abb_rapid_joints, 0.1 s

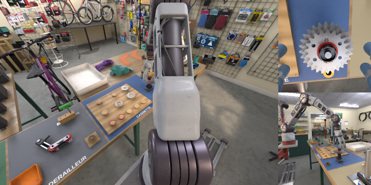R joints 44 43 88 0 43 48, 697 -453 148, 8 -7 -99, -4 -100 7, 118, tips 19 -65 147, 18 68 147, -18 68 147, -18 -68 147. Torso joints 515. Base. Camera 212 132 631, 54 -52 -67, -70 -72 0
MoveAbsJ [43.6,43.3,87.7,0.0,43.1,48.5], vmax, fine, tool0;
g_MoveTo 117.6;
Set_thumb [18.7,-65.4,146.8];
Set_index [18.4,68.2,147.0];
Set_middle [-18.4,67.7,146.7];
Set_ring [-18.4,-67.8,146.8];
Set_torso [514.6];
Set_base [0.0,0.0,0.0];

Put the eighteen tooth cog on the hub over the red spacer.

MoveAbsJ [41.6,37.7,98.8,-0.2,29.0,53.8], vmax, fine, tool0;
g_MoveTo 101.1;
Set_thumb [18.7,-57.4,146.8];
Set_index [18.4,58.2,147.0];
Set_middle [-18.4,57.6,146.7];
Set_ring [-18.4,-57.8,146.8];
